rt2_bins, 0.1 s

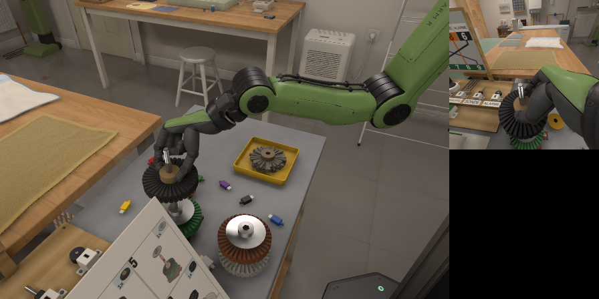R 625 -205 186, 44 40 -80, 70 -72 3, 22, tips 15 19 124, 16 68 126, 7 45 63, -10 44 55. Camera 604 251 594, -15 -76 -63, -98 21 -1

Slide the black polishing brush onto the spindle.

0 128 128 114 127 128 129 236 128 128 128 128 128 128 128 128 128 128 128 128
